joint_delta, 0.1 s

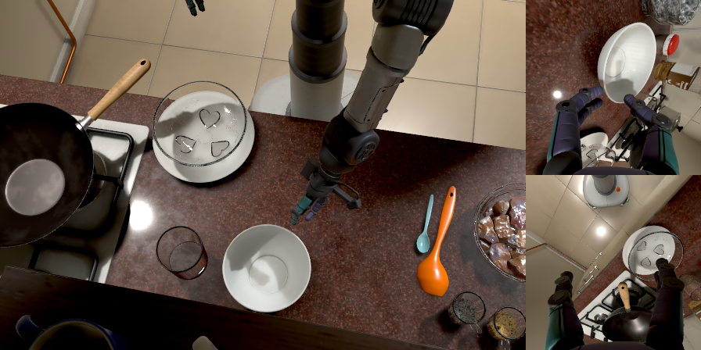R joints 141 -10 47 76 -23 -71 -38, 323 41 263, 0 0 -100, 0 100 0, 83, tips 0 -50 96, 8 49 97, -8 49 97. L joints 142 46 -23 100 128 -11 14, 364 438 114, 63 13 -76, 74 16 65, 22, tips 0 17 96, 8 -16 97, -8 -16 97. Torso joints 414. Camera 531 677 1034, -16 -34 -93, -83 56 -6

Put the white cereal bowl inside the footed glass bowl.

L502515507479488521505499t500500500i500500500m500500500
